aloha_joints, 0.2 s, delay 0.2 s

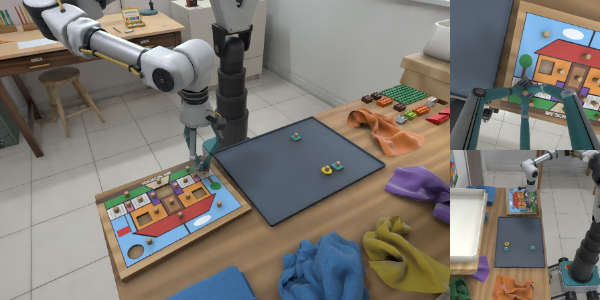R joints 41 74 -54 108 -106 81 -44, 409 -360 789, 0 0 -100, -26 -97 0, 6, tips 0 -9 198, 9 5 199, -8 4 199. Torso joints 350. Base. Camera 912 -582 1288, -66 39 -64, 52 86 -1
[0.715, 1.298, -0.944, 1.889, -1.855, 1.410, -0.766, 0.04, 0.000, -0.009, 0.198, 0.009, 0.005, 0.199, -0.008, 0.004, 0.199, 0.350, 0.000, 0.000, 0.000]

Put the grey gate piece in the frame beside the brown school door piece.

[0.657, 1.458, -0.949, 1.734, -1.725, 1.260, -1.532, 0.02, 0.000, 0.004, 0.193, -0.009, -0.006, 0.191, 0.009, -0.006, 0.190, 0.350, 0.000, 0.000, 0.000]
